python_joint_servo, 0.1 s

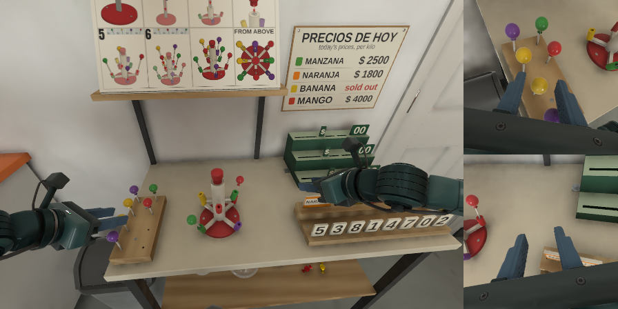R joints 89 79 -101 130 -135 40 50, 474 -246 136, 71 29 -64, 38 -93 0, 37. L joints 58 86 -77 131 -122 30 25, 435 250 105, 63 -43 -65, -55 -83 1, 40. Torso joints 372. Base. Head -5 35. Camera 117 -7 497, 81 -7 -58, -8 -100 0
right.servo_j([1.545, 1.373, -1.768, 2.276, -2.361, 0.704, 0.872])
right.gripper.move(0.037)
left.servo_j([1.019, 1.497, -1.344, 2.280, -2.135, 0.521, 0.432])
left.gripper.move(0.040)
torso.move(0.372)
base.move(0.000, 0.000, 0.000)
head.move(-0.083, 0.614)

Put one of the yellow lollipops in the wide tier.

right.servo_j([1.545, 1.373, -1.768, 2.277, -2.362, 0.705, 0.873])
left.servo_j([0.980, 1.438, -1.358, 2.237, -2.234, 0.503, 0.493])
